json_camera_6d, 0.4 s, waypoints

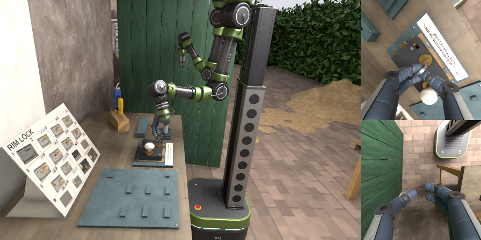R 8 -439 1952, -5 93 37, 7 37 -93, 16, tips 0 -17 146, 12 16 147, -12 16 146. L -110 77 1195, -24 85 47, 71 48 -51, 0, tips 0 2 144, 12 -5 146, -12 -4 144. Base. Camera 616, 6 -93 -37
{"right": {"position": [0.008, -0.439, 1.952], "rotation": [0.996, 0.020, 0.088, 0.075, 0.372, -0.925], "gripper": 0.016, "thumb": [0.000, -0.017, 0.146], "index": [0.012, 0.016, 0.147], "middle": [-0.012, 0.016, 0.146]}, "left": {"position": [-0.110, 0.077, 1.195], "rotation": [0.660, -0.217, 0.719, 0.713, 0.483, -0.509], "gripper": 0.000, "thumb": [0.000, 0.002, 0.144], "index": [0.012, -0.005, 0.146], "middle": [-0.012, -0.004, 0.144]}, "base": [0.000, 0.000, 0.000]}

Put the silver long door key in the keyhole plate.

{"right": {"position": [0.008, -0.439, 1.952], "rotation": [0.996, 0.021, 0.090, 0.076, 0.374, -0.924], "gripper": 0.016, "thumb": [0.000, -0.017, 0.146], "index": [0.012, 0.016, 0.147], "middle": [-0.012, 0.015, 0.146]}, "left": {"position": [-0.110, 0.087, 1.199], "rotation": [0.662, -0.224, 0.715, 0.713, 0.482, -0.509], "gripper": 0.001, "thumb": [0.000, -0.002, 0.141], "index": [0.012, 0.000, 0.144], "middle": [-0.012, -0.003, 0.144]}, "base": [0.000, 0.000, 0.000]}
